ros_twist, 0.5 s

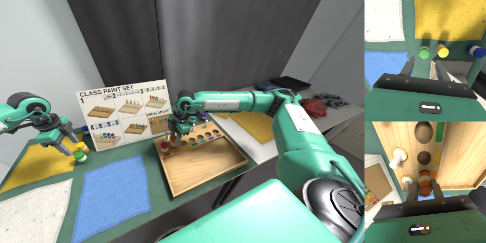R 495 -145 75, -4 27 -96, -98 -18 -1, 34. L 604 274 111, 1 -1 -100, 99 -17 1, 56. Base. Camera 133 -33 531, 69 -29 -66, -39 -92 0

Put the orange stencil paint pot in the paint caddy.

right_twist: {linear: {x: 0.000, y: -0.001, z: -0.021}, angular: {x: 0.00, y: 0.00, z: 0.00}}
right_gripper: {position: 0.033}
left_twist: {linear: {x: 0.000, y: 0.000, z: 0.000}, angular: {x: 0.00, y: 0.00, z: 0.00}}
left_gripper: {position: 0.056}
cmd_vel: {linear: {x: 0.000, y: 0.000}, angular: {z: 0.000}}
